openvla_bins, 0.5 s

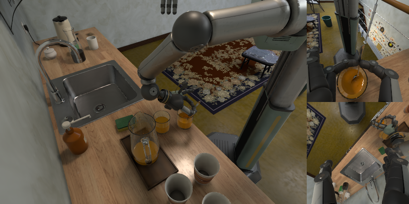R 77 -405 741, 5 72 69, -24 68 -69, 126, tips 0 -75 145, 23 74 147, 0 74 147, -23 74 147. L 188 25 817, 87 29 41, 12 67 -74, 0, tips 0 13 128, 23 -93 136, 0 -5 130, -23 -94 136. Camera 716, -5 -72 -69

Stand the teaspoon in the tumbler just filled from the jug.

128 128 128 128 128 128 255 128 128 128 128 128 128 128 128 128 128 128 128 122 140 140 131 129 128 0 128 128 128 128 128 128 128 127 129 128 128 128
